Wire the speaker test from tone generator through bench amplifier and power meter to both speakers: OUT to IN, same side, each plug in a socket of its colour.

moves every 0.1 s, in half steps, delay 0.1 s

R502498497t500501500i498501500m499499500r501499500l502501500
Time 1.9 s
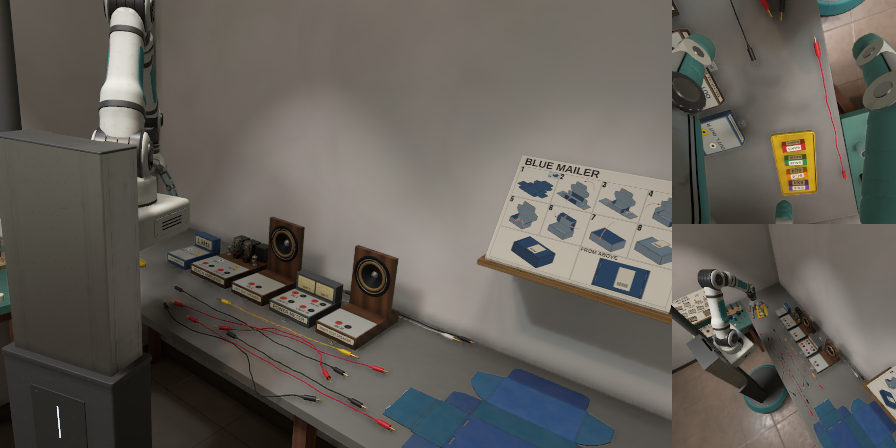C517 R367614639500600500405500532158t500410647i585472647m553573647r447573647l415472647e383478569

Rt500503500i495502501m497496501r503496501l505502501
Rt500505502i485505505m491487505r509487505l515505505
Rt500506501i485505504m491487504r509487504l515505504
Rt500506502i485505504m491487504r509487504l515505504
Rm490487503
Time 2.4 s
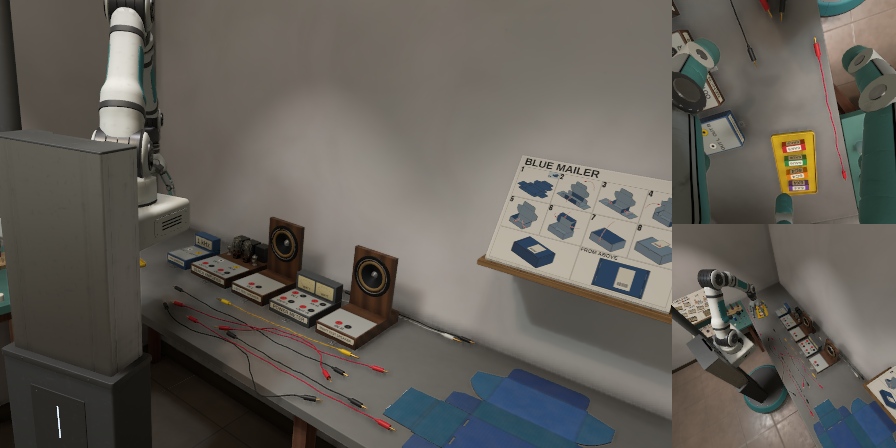C517 R367614639500600500405500532141t500416648i572477651m545561651r455561651l428477651e383478569

Rt500505501i492502501m490487502r505494501l508502501
Ri495502500m490487501r503496500l505502500
Rt500504499i496501499m490487500r503496499l504501499
Rt500505499i496501499m491487499r502497499l504501499
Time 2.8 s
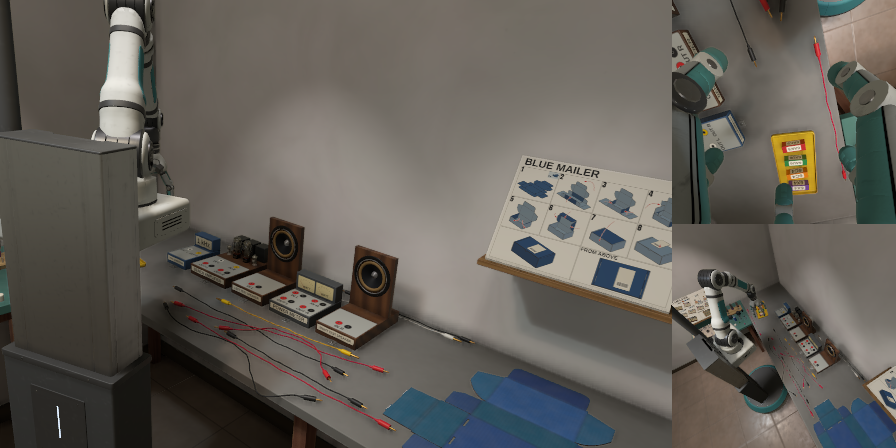C517 R367614639500600500405500532119t500422649i563480652m534547653r461554652l437480652e383478569

Rt500507499i496501499m491487498r503496499l504501499
Rt500510500i495502499m491487498r503496499l505502499
Rt500511499i495502499m491487497r503496499l505502499
Rt500511498i495502499m491488496r503496499l505502499
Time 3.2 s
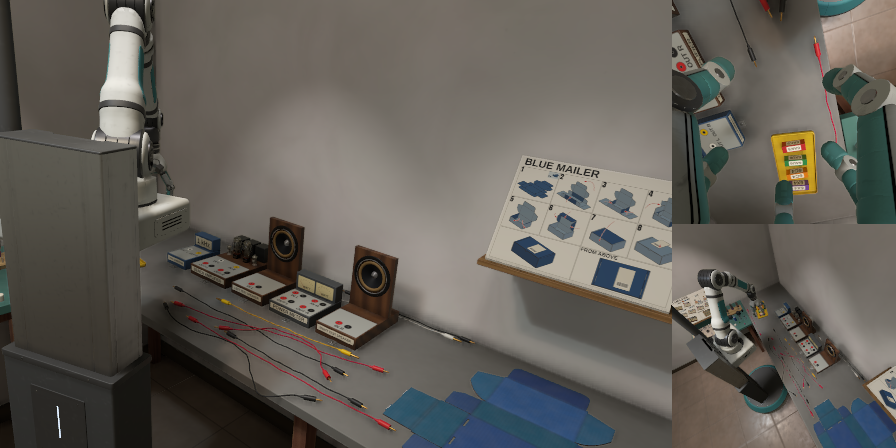C517 R367614639500600500405500532100t500429648i558481651m524533651r464550651l442481651e383478569

Ri495502499m491488496r503496499l505502499
Rt500504499i495501498m491488494r503496498l505501498
R501496496i496501498m492488494r503496498l504501498
R502496494i496501498m492489493r503496498l504501498
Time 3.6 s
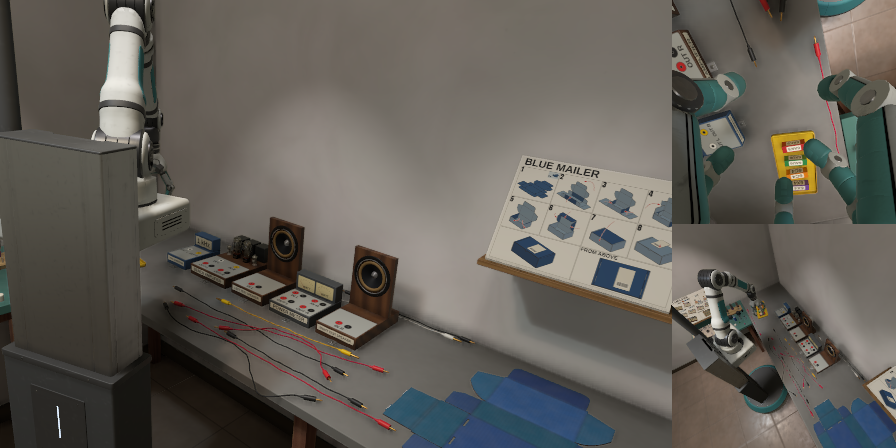C517 R367614639500600500405500532077t500440646i552483649m514519647r467545649l448483649e383478569

Ri496501498m492489492r503496498l504501498
Ri497501499m492490492l503501499
Rm493490491
Rm493490491 B500499500
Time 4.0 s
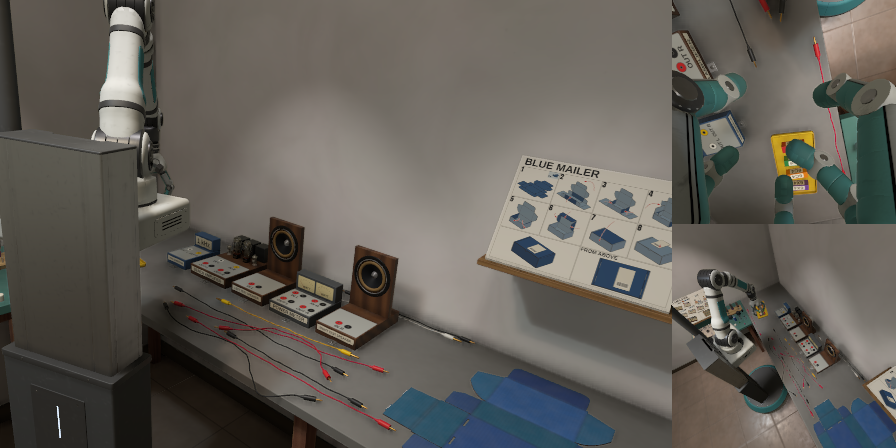C517 R367614639500600500405500532060t500441647i547484647m503505637r471540647l453484647e383478569

Rm493491490 B497495500
Rm494491490 B493487500
Rm494492489 B487477500
Rm495492489 B483468500
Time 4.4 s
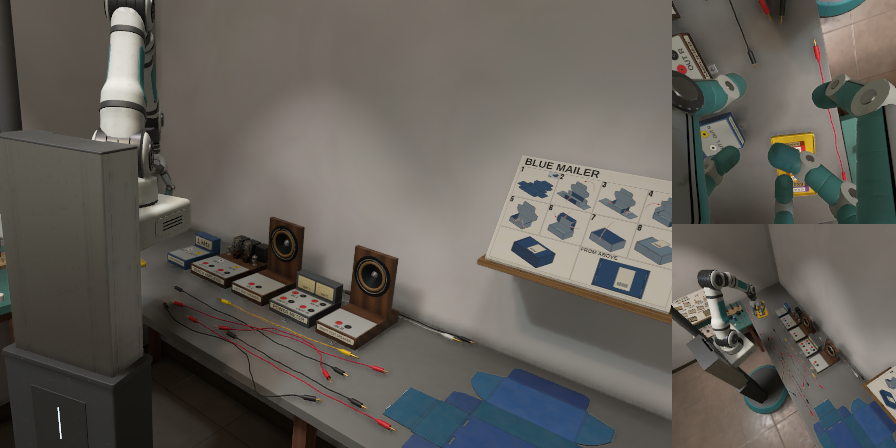C517 R369614637500600500405500532060t500441647i547485647m496495627r471540646l453485647e385478567

Rm495493489 B479460500
Rm495494488 B476455500
Rm495494488 B474451499
Rm497495489 B473449499
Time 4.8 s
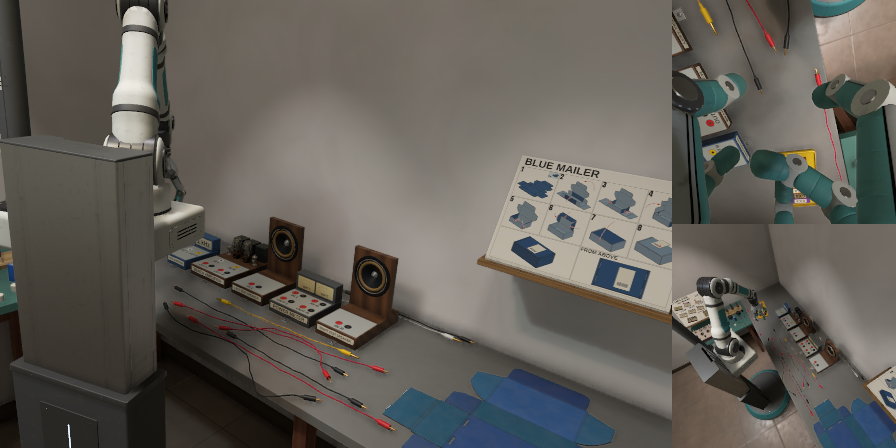C517 R384613621500600500405500532068t500441647i547485647m490486612r471540646l453485647e402478549

Rm498497491 B472448500
Rm499499493 B472448500
Rm500500494 B473451500
Rm500500495 B476455500
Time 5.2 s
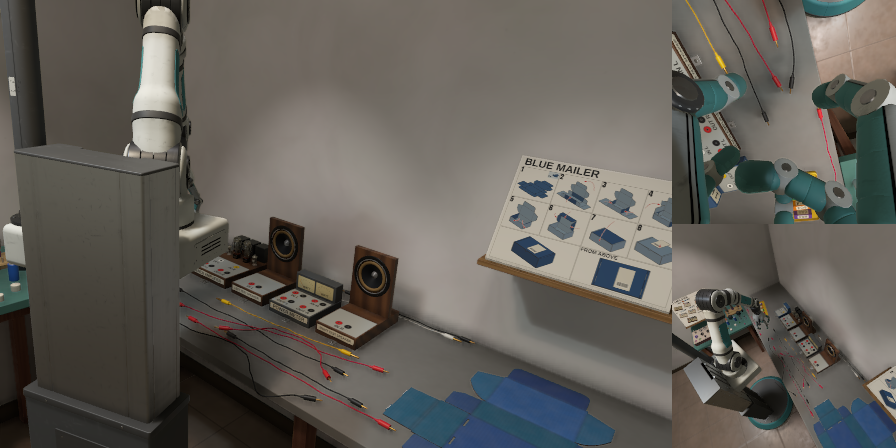C517 R402613602500600500405500532071t500441647i547485647m487482601r471540646l453485647e419478530

Rm500500495 B479460500
Rm500501495 B483467500
Rm500501495 B487476500
B492484500
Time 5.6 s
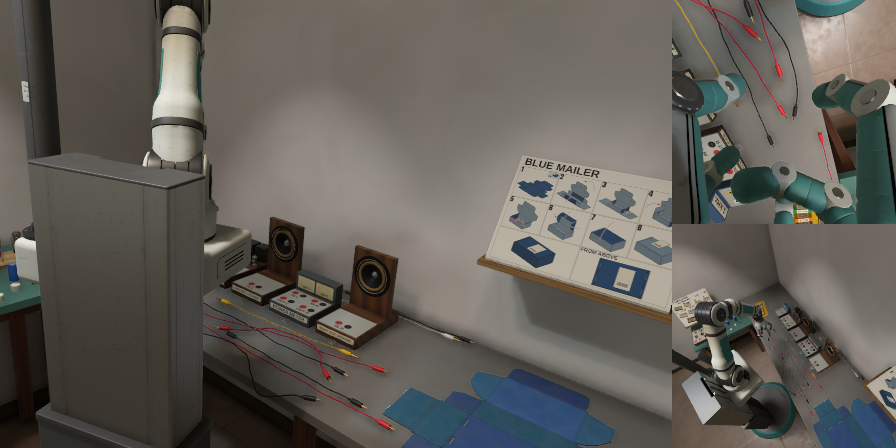C517 R415613589500600500405500532071t500440647i547485647m487483595r471540646l453485647e430478518

hold
R499500502
hold
hold
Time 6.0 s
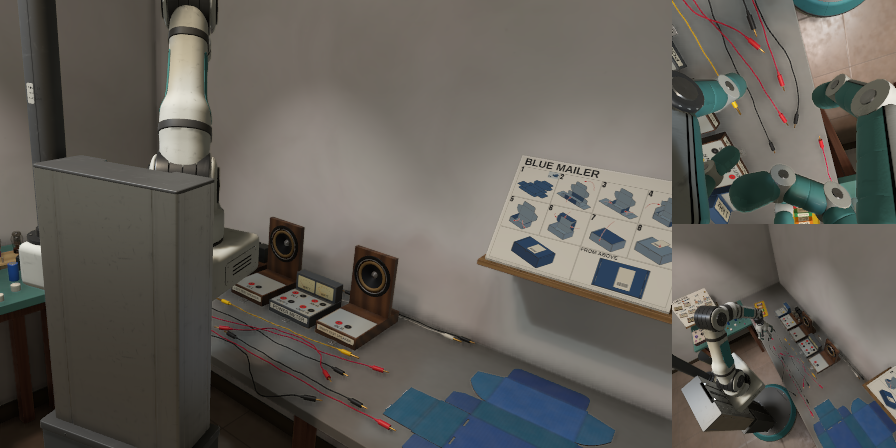C517 R417613587500600500405500532070t500440647i547485647m487483593r471540646l453485647e432478517

hold
hold
R502500497
R500510497e499512502
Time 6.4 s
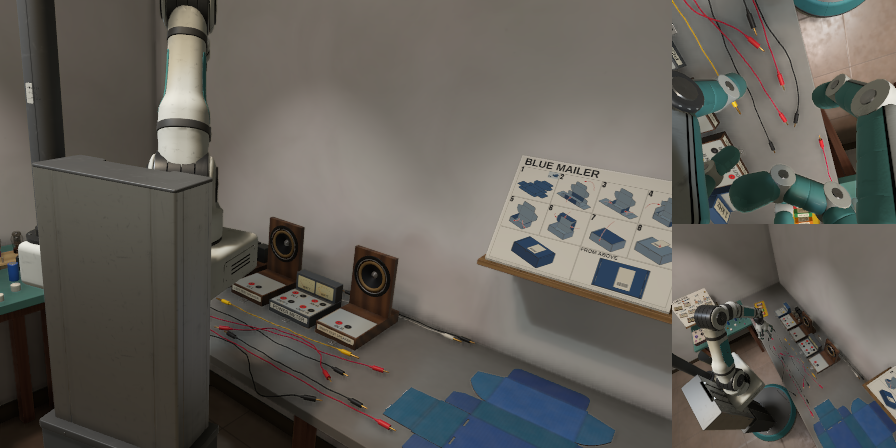C517 R417614587500600500405500532070t500440647i547485647m487483593r471540646l453485647e432478517

R500522497e500524500
R501532498e500536500
R501542498e499542504
R502550497e497546508
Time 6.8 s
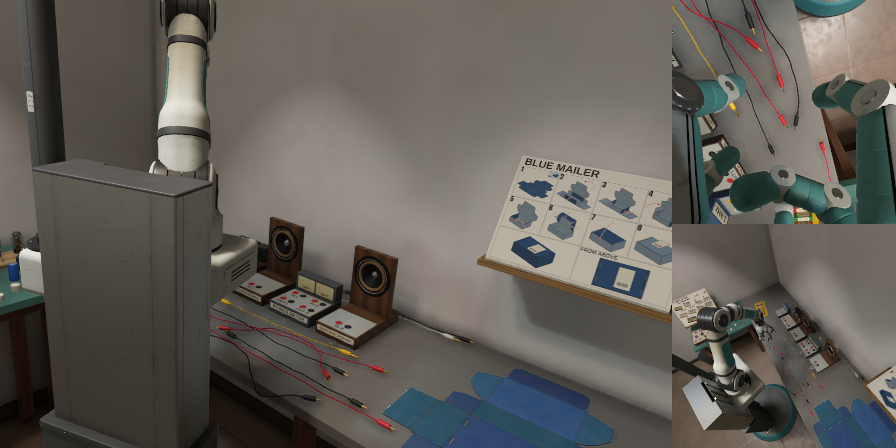C517 R416620587500600500405500532070t500440647i547485647m487483593r471540646l453485647e432485518

R502544497e498544503
R501540498e499542502
R501536498e500540500
R502538497e500540500
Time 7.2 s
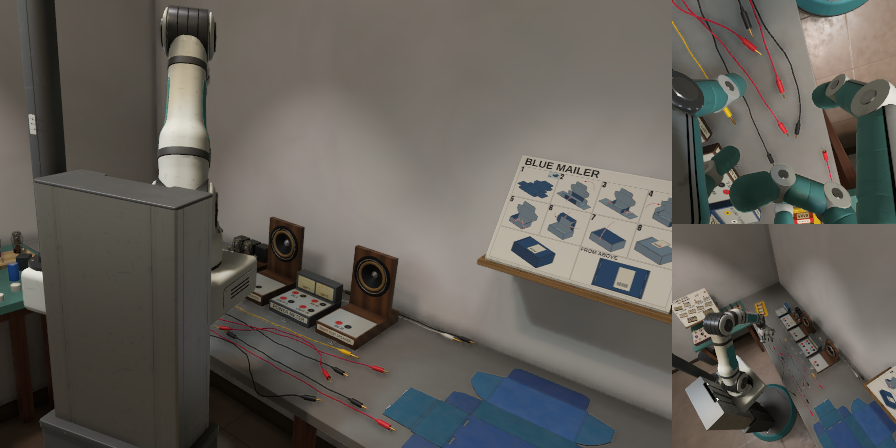C517 R417630587500600500405500532070t500440647i547485647m487483593r471540646l453485647e432495518

R502538497e500540500
R500536497e498540499
R500538497e499542502
R501540498e499542502
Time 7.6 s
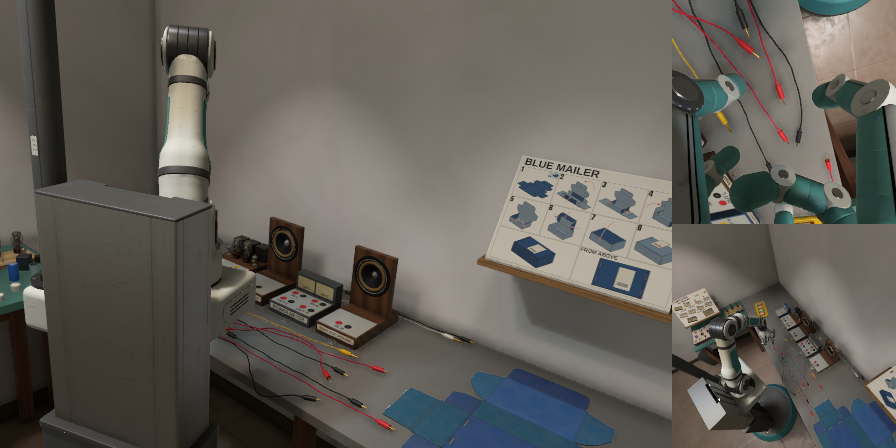C517 R417638587500600500405500532070t500440647i547485647m487483593r471540646l453485647e432501518

R502540497e500542500
R502538497e501542498
R502538497e500542500
R501536498e500540500
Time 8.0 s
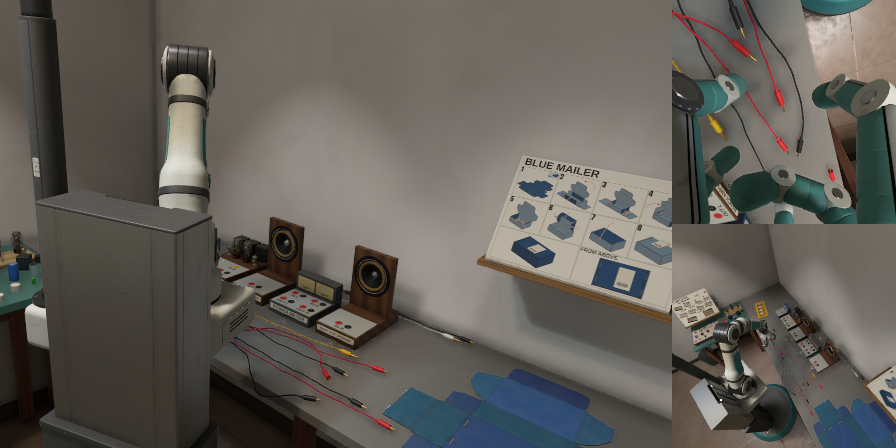C517 R417647587500600500405500532070t500440647i547485647m487483593r471540646l453485647e432510518

R501530498e501538496
R500518497e500530493
hold
hold
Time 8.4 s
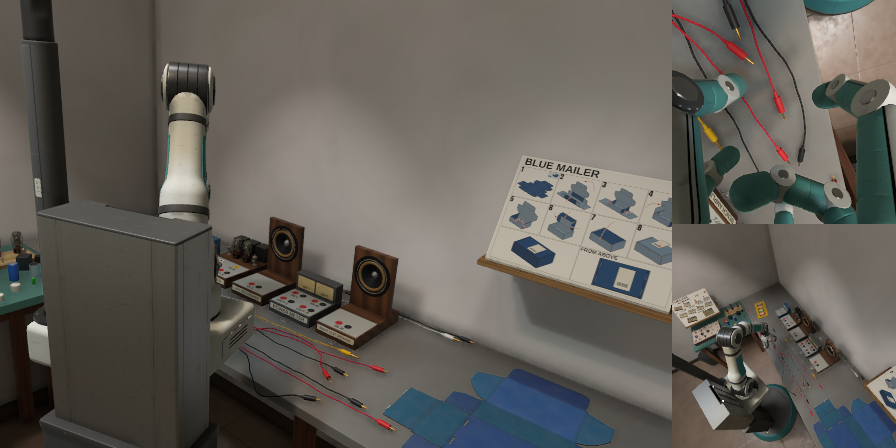C517 R417653587500600500405500532070t500440647i547485647m487483593r471540646l453485647e432518517

hold
hold
hold
Rt500515500i490503500r505493501l510503500
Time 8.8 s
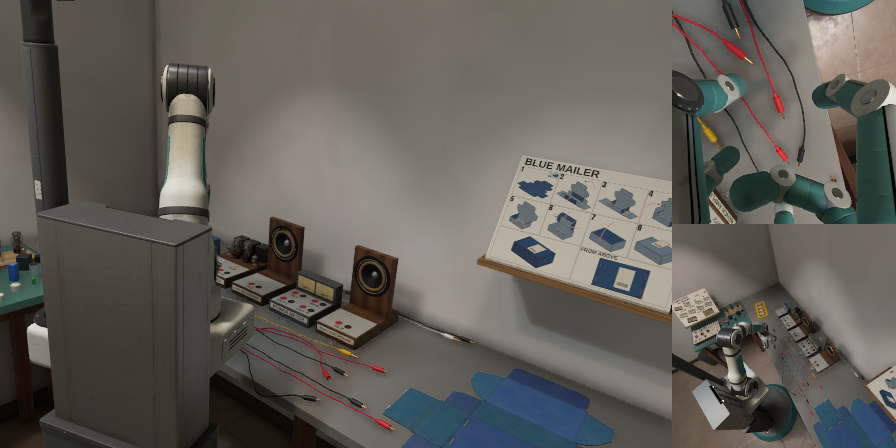C517 R416653587500600500405500532070t500440647i547485647m487483593r471540646l453485647e432518517

Rt500512503i494502502r504495502l506502502
Rt500510504i494502502r504495502l506502502
Rt500515500i494502502r504495502l506502502
Rt500526493i494502502r504495502l506502502
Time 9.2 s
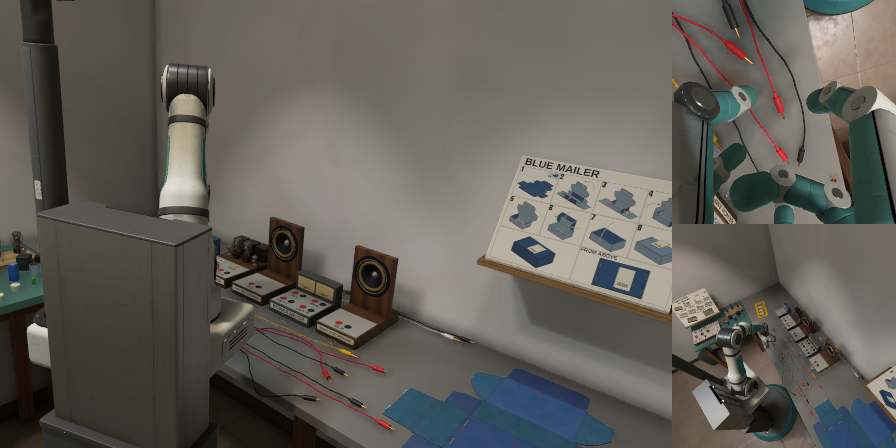C517 R416653587500600500405500532058t500453650i541487649m487483593r475535648l459487649e432518517

Rt500528490i494502501r504495501l506502501
Rt500523491i493502501r504494501l507502501
Rt500519492i492503500r505493500l508503500
Rt500517492i491503499r505493499l509503499
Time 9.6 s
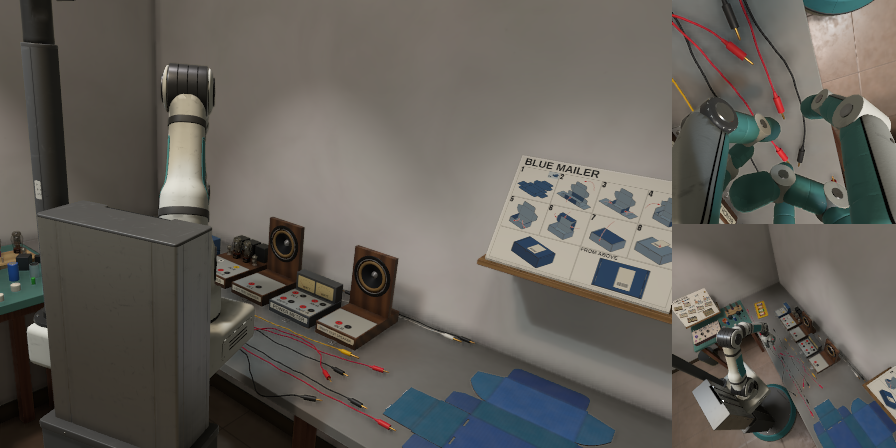C517 R416653587500600500405500532032t500484640i533489650m487483593r479529650l467489650e432518517

Rt500516491i490503498r506492498l510503498
Rt500515491i490503498r506491498l510503498
Rt500514490i490503497r506492498l510503497
R504500498t500514490i492503498r506492498l508503498
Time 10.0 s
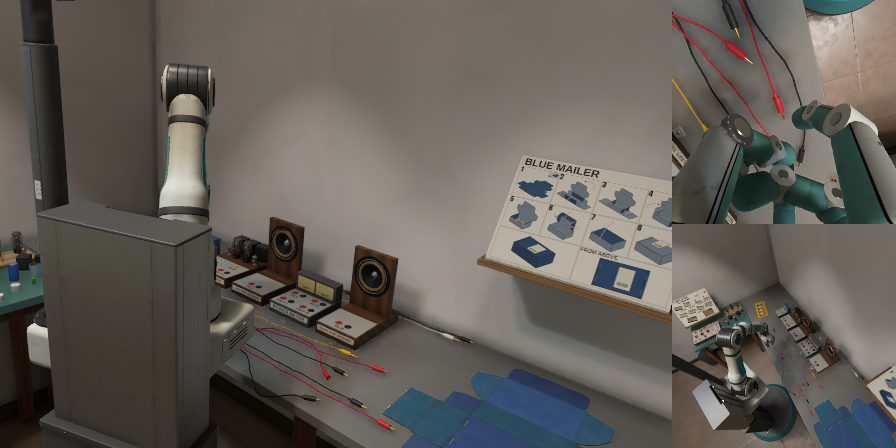C517 R416653587500600500405500532017t500506628i521493648m487483593r487518648l479493648e432518517

R516498494501500498500t500513489
R532498486502500494500t500513488r502497499
R555498478503500490500t500513487
R576498473502502487500t500513482m501498500
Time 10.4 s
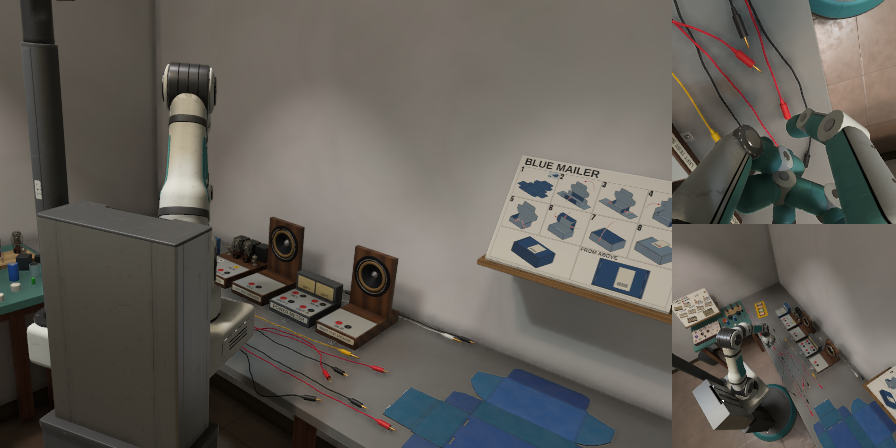C517 R423654585504600501405504532019t500516622i516495647m487485593r490513647l484495647e433517515

R588496470502502484500t500512479
R594498469501500481500t500511484
R594498469502502480500t500510484
R594498469504502481500t500510484
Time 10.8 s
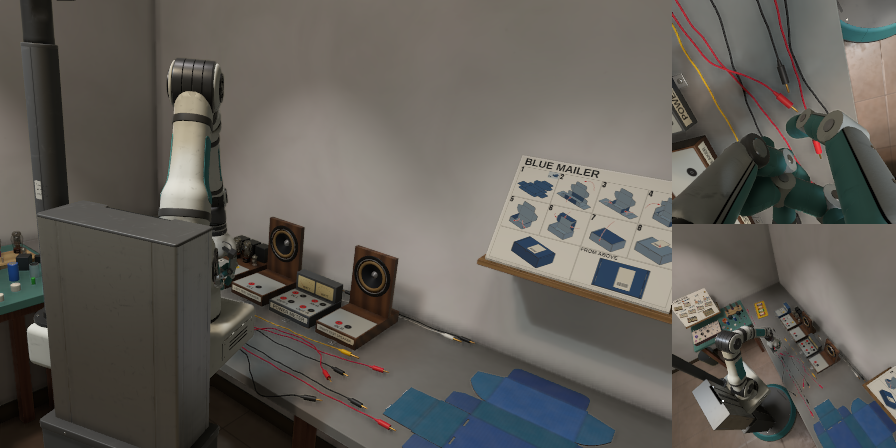C517 R441653579515599502407514533020t500518618i516495647m486486592r490513647l484495647e437515512

R595498467504500481500
R596498465501500481500t500510483
R595498467501502481500t500510482
R592498468504502481500
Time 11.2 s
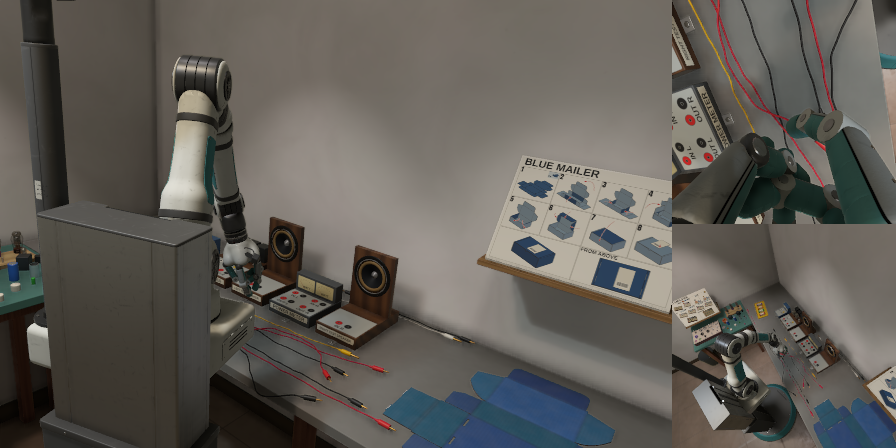C517 R461653573528596503409525534020t500518618i516495647m486486591r490513647l484495647e441514507

R589498468504502481500
R583498471503502482500
R565498478502500487500t500510484
R542498486501500491500t500509485
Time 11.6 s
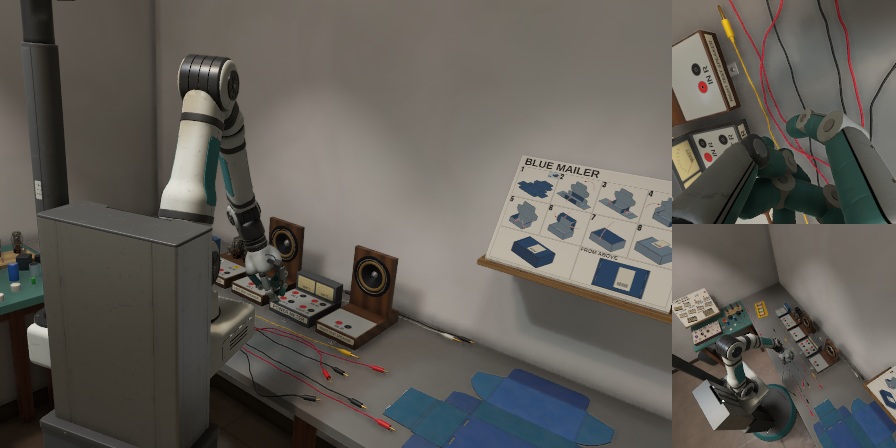C517 R481653566540592505414536536021t500519616i516495647m486486591r490513647l484495647e445513505

R520498492
R508500496500500497500
Rt500509484
hold
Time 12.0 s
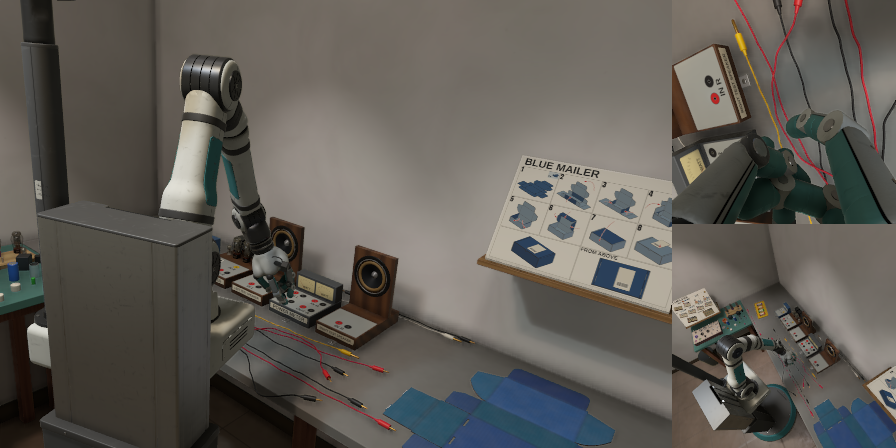C517 R484653565542591505414538536021t500518617i516495647m486486591r490513647l484495647e446513505

hold
Rt500510483
R500498500
hold
Rt500509485
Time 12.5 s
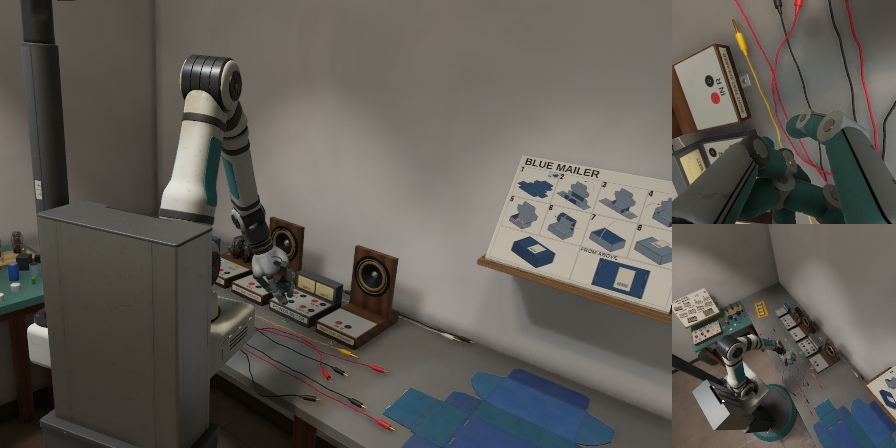C517 R484653566542590505415538536021t500519616i516495647m486486591r490513647l484495647e446513505

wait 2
R516500494501500498500t500509484
R534502490502500497500
R560504481503500492500
R579504475503500490500
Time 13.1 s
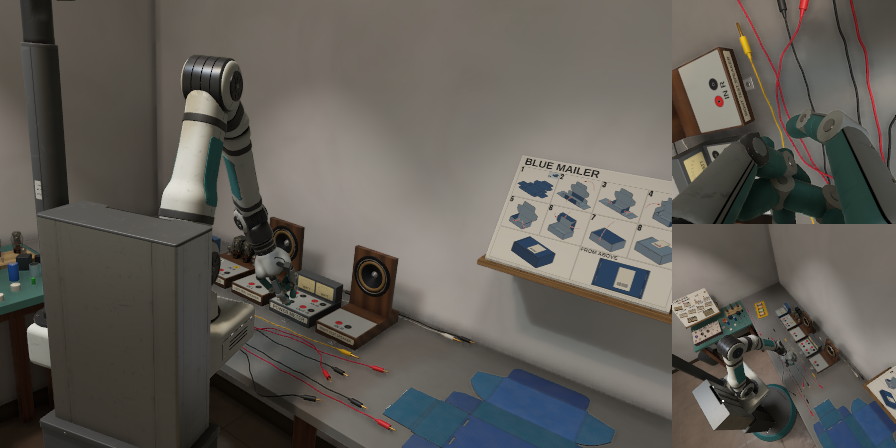C517 R489654565544590506415539536021t500518617i516495647m486485590r490513647l484495647e448513505

R593504473504500488500
R597506474504500488500
R601508476504500488500
R602508482505500486500
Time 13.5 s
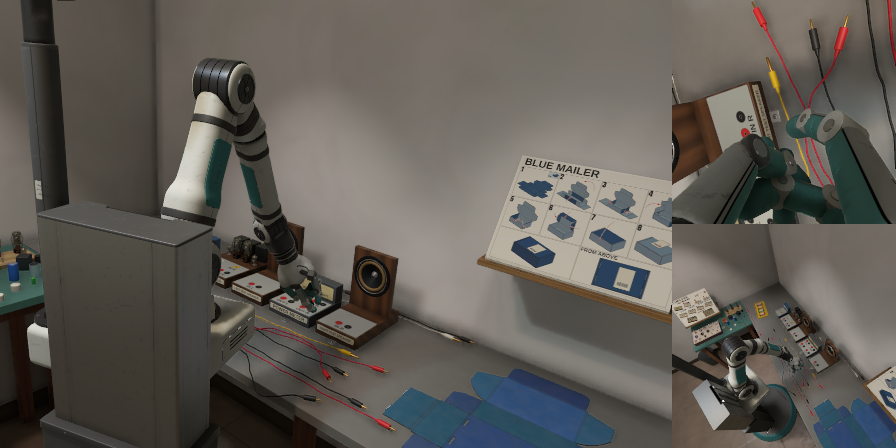C517 R509655559551586508419545537021t500519616i516495647m486485590r490513647l484495647e455515507

R600508491505498486500
R600510501505498486500
R598512511507498487500
R595514521507496487500
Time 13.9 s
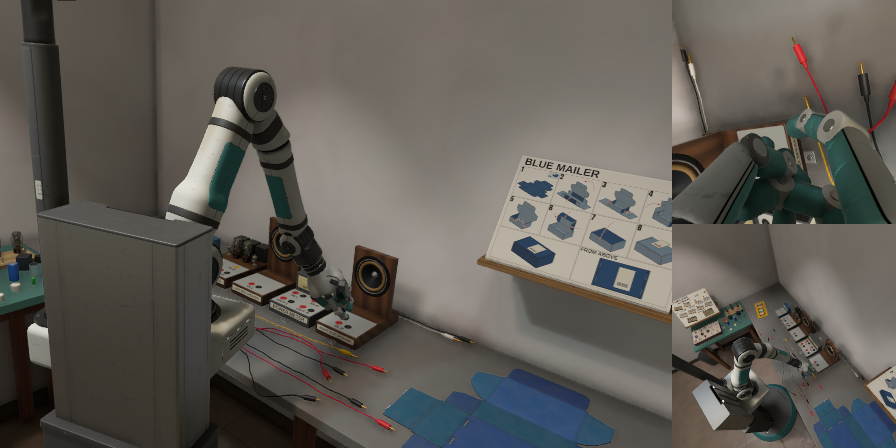C517 R528657558557581511422550538021t500519616i516495647m486485590r490513647l484495647e463518510

R594516530507494487500
R592518536507494487500
R588518538507494487500
R583518542507494487500
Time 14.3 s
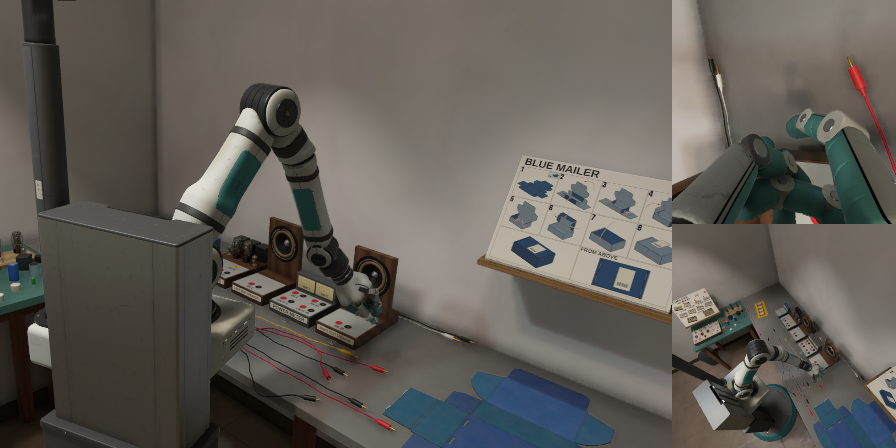C517 R549661564563576516425555537021t500519615i516495647m486485590r490513647l484495647e475525516

R579520544507494487500
R572522547507494487500
R566522549505494489500
R558524549507492490500
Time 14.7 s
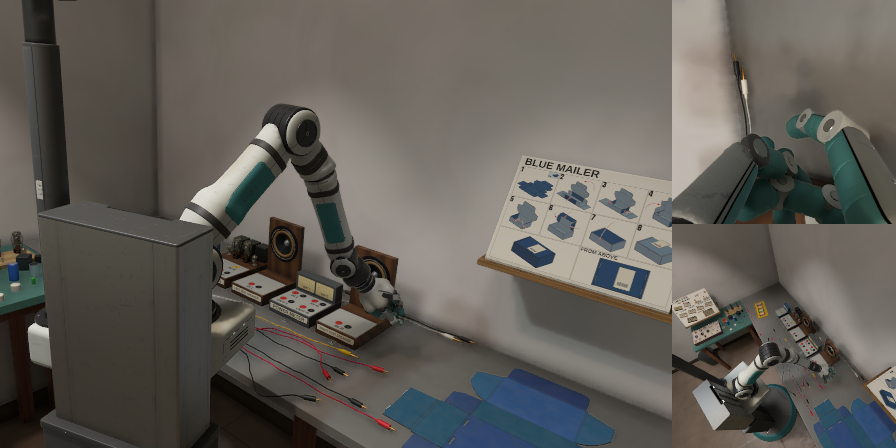C517 R566666574569569522428559536021t500519616i516495647m486485590r490513647l484495647e485535522

R553526550507492490500
R547526551506494492500
R544526551504494491500
R542526552504492491500
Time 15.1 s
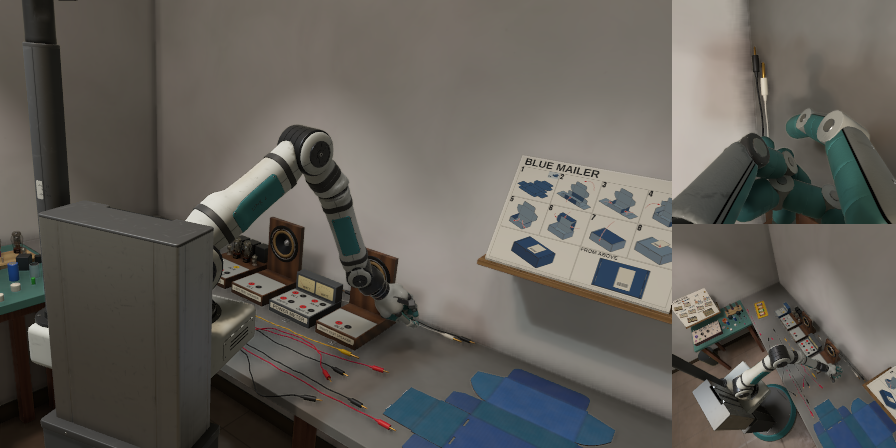C517 R578672585572564528430562535021t500519615i516495647m486485590r490513647l484495647e493546528

R541526549506492492500
R537524544506494492500
R528518533505496493500
R516510522503496495500
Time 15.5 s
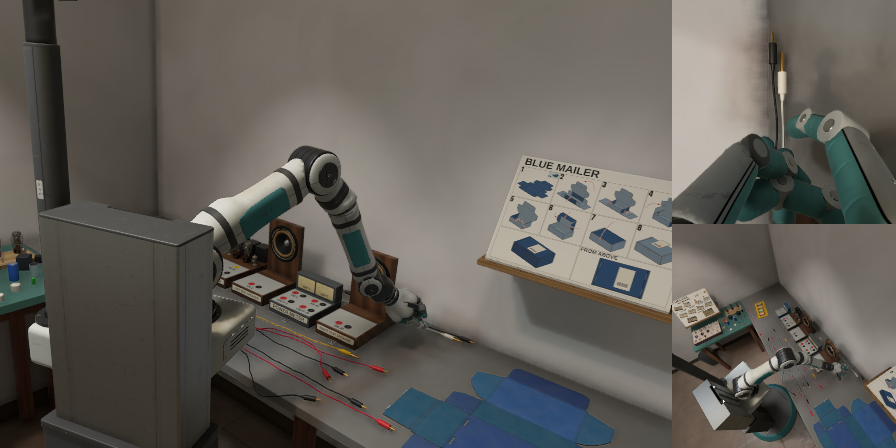C517 R588678595574559533432566534021t500519615i516495647m486485590r490513647l484495647e498558533

R507502510
hold
hold
hold
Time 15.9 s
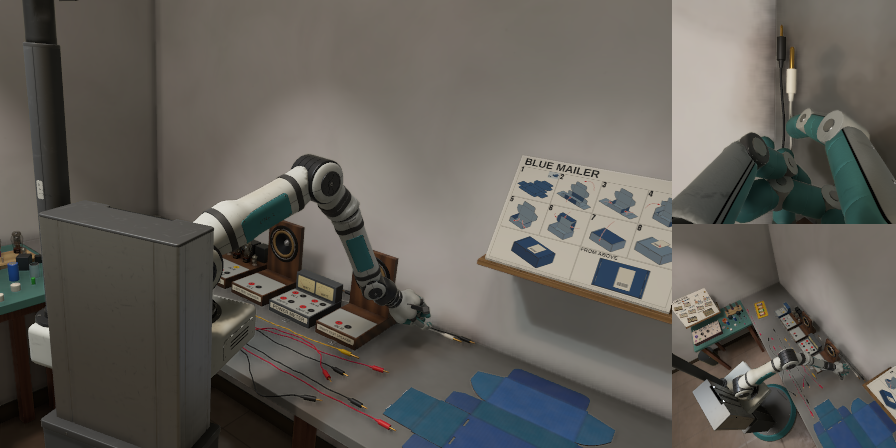C517 R590679599574557535433566533021t500519615i516495647m486485590r490513647l484495647e499562534

hold
hold
hold
R497498498
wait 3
R506502502500502500500
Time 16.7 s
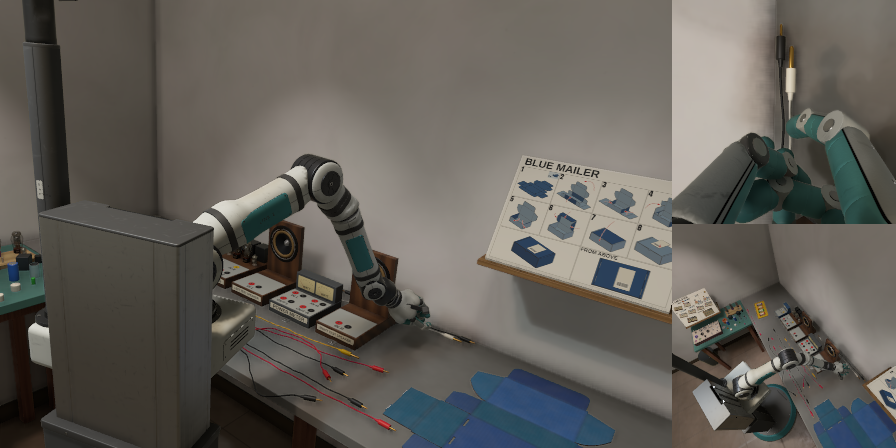C517 R590679599574557535433567533021t500519616i516495647m486485589r490513647l484495647e499562534

R517506504500506500500
R530514509500508500500
R542520513500510500500t500509485
R548524515500512500500
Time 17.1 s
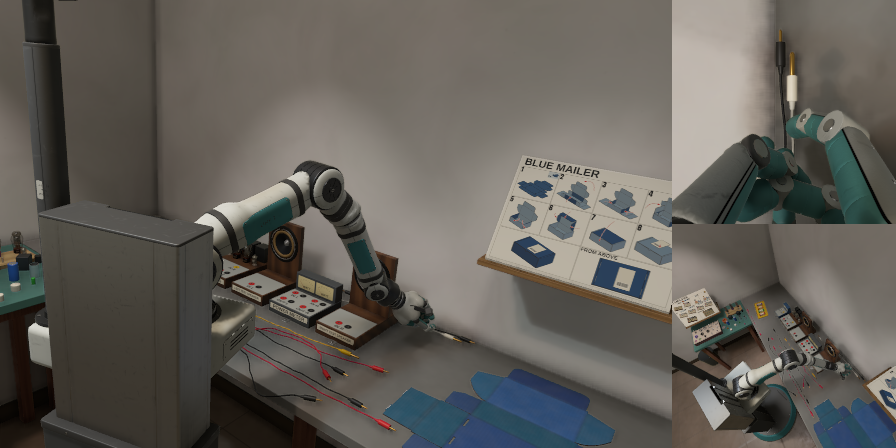C517 R597682601576557531435566537021t500519615i516495647m486485590r490513647l484495647e501569536

R547524514501514498500t500509485
R539524511501512498500
R530524509500508500500
R521522505500504500500
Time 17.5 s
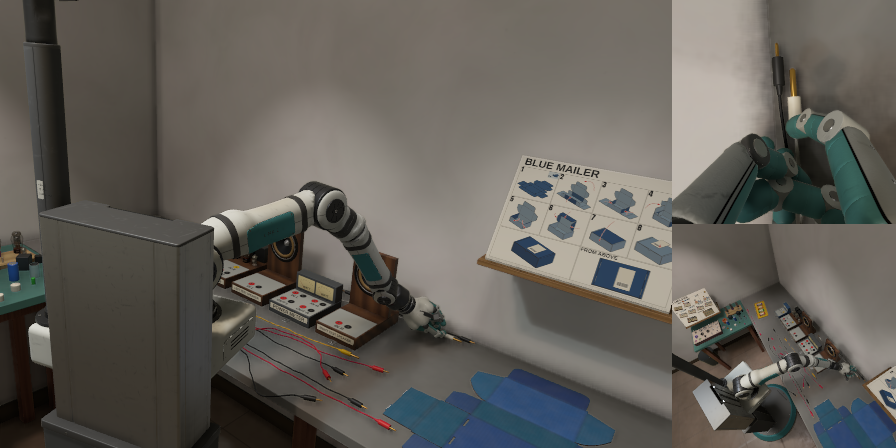C517 R606688603578557525439566543022t500519616i516495647m485485589r490513647l484495647e504581538

R512518501
R503512500
R500508500
R498506499500502500500
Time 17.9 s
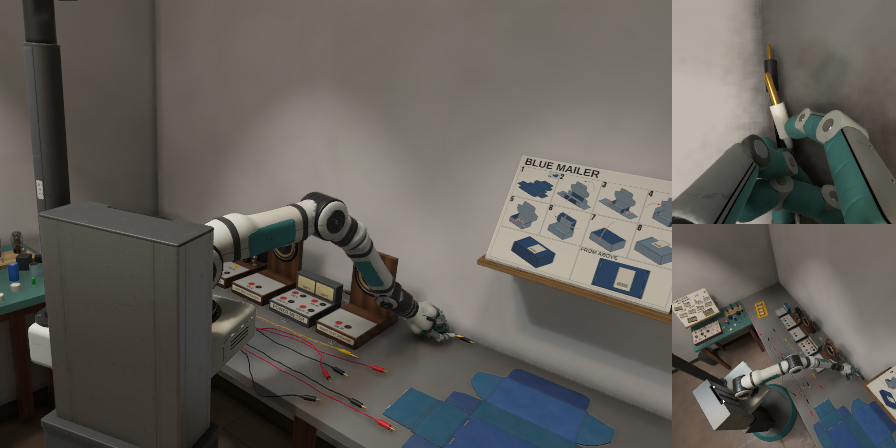C517 R607691604579557524439567543021t500519615i515494646m486485590r490512646l484495647e504586538

Ri501503501
Ri503505501
Ri504506501
Ri506508501
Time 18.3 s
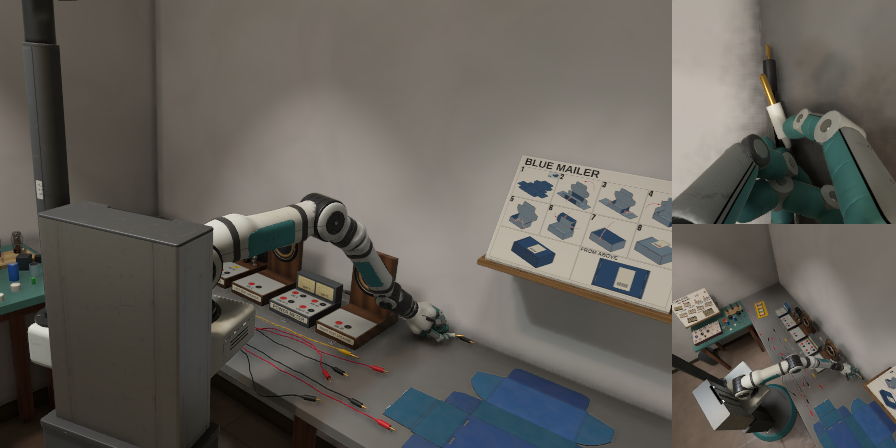C517 R607691604579557523439567544021t500519616i514494646m485485589r490511646l484495647e504586538

R500502497499492502500i507509501
R500498497497480505500i508509501
R501498496496472509500i508508502
R501496496496470509500
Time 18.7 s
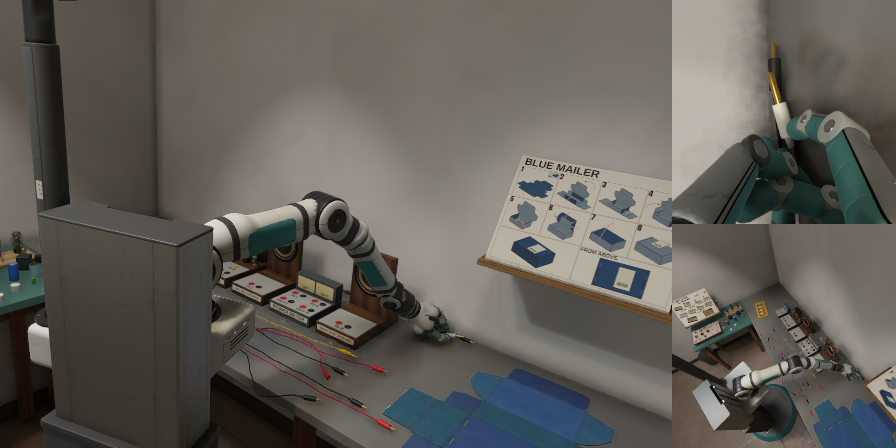C517 R608690604574559531433566535021t500519615i516497646m485485589r490513646l484495647e506583535

R500496497496472509500i506504502
R498496499496474509500i505500502
R500496497495476507500i502497502
R500498497497486505500i499494501
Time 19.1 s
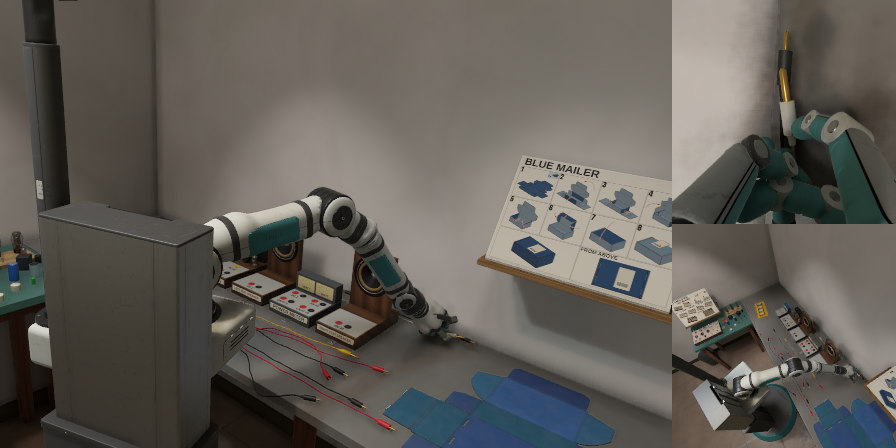C517 R608690604564564543424563518022t500520615i519498647m485485589r490513647l484495647e509580531

Ri496491500
Ri495494498
R497496498500498500500i497500498
Ri499504499
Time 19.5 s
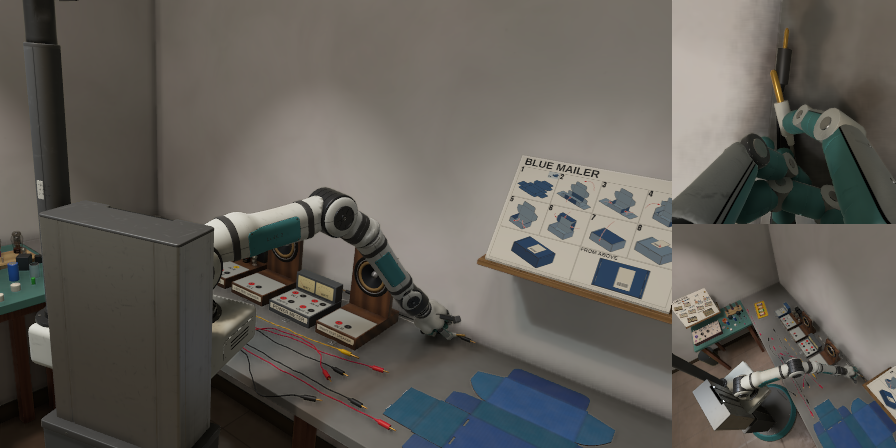C517 R608690604562565543423562516022t500519615i515490647m485485589r490513647l484495647e509580531

hold
hold
Ri501502500
Ri501503500
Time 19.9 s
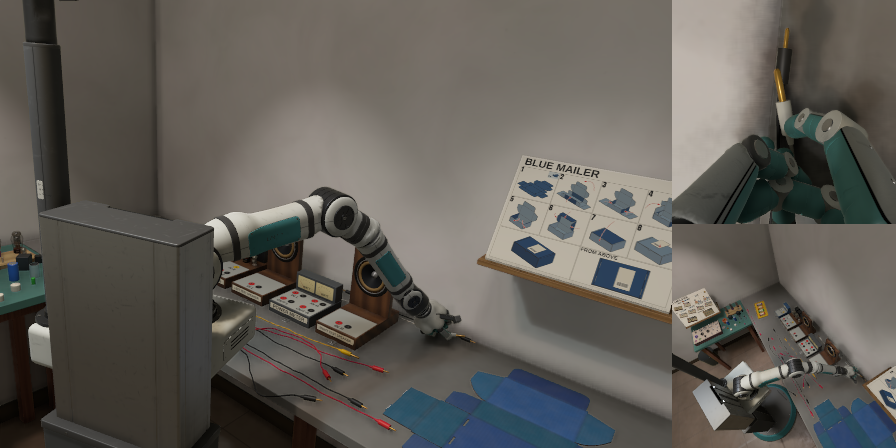C517 R608690604562565543423562516022t500520615i515494647m485485589r490513647l484495647e509580531

Ri501504500
R500498500501502498500i501502500
R500498500502508497500i500499500
R497498500503516495500i499498500
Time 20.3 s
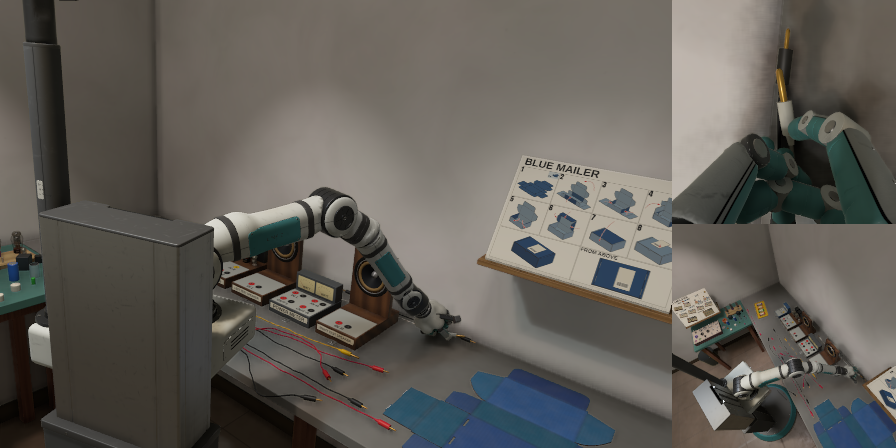C517 R608690604563565543424562518022t500520616i516497647m485485588r490513647l484495647e509580531

R497498500505522493500
R496500499506526492500
R497500500506528492500
R497504500504524491500
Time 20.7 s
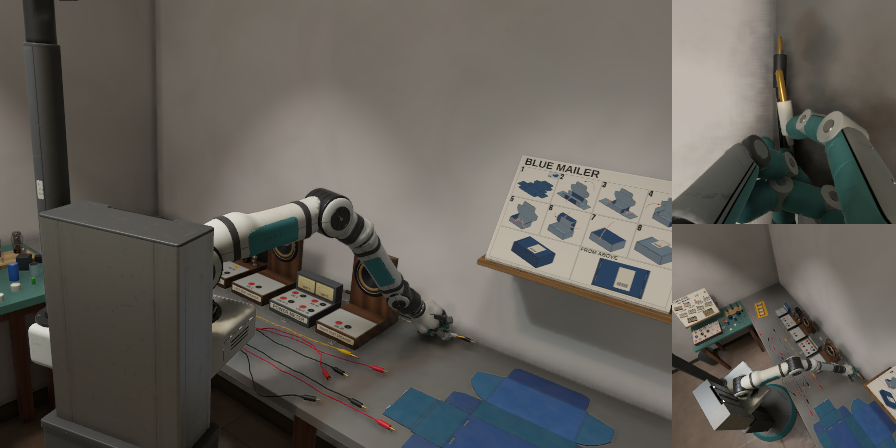C517 R608690604572560534431565532022t500520615i515495647m485485589r490513647l484495647e507582534

R498508499502516494500
R500510497502510497500
R501508498
R500508500i501500501
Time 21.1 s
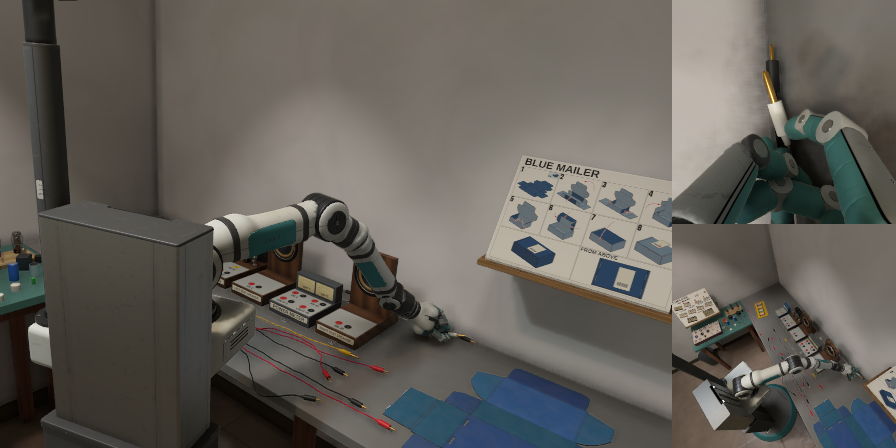C517 R608691604578556527438567541021t500520615i514494646m485485588r489511646l484495647e505586537

Ri503501501
Ri505502501
Ri507504502
Ri508505502
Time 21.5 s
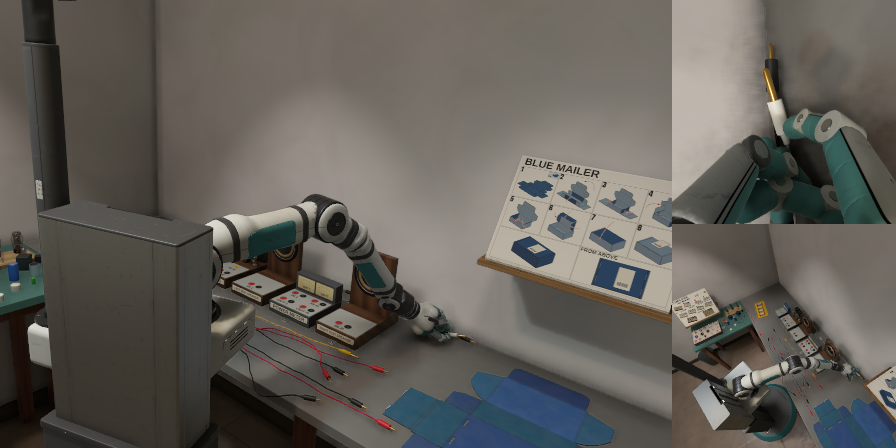C517 R608691605578556527438567541020t500520614i514494646m485485589r490510645l484495647e505586537

Ri509506502
Ri510507503
Ri510508503
R498502496
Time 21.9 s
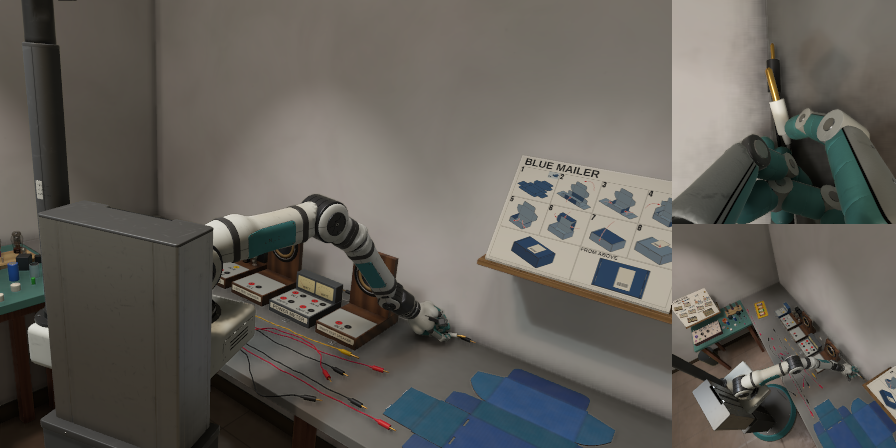C517 R609691605578556527438567541021t500520615i515495646m485485589r490510645l484495647e505586537

R498498496i509508503
R498490496499502502500
R498484496i507505503
R497484498i505501502
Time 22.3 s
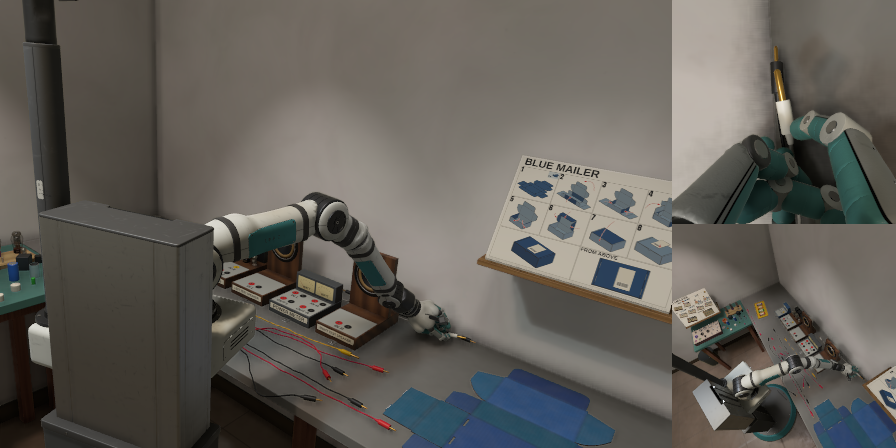C517 R609690605578556526438567541022t500520614i519499648m485485589r491512646l484495647e505585537

R500486497502502501500i499495500
Ri495493498
Ri494495498
hold
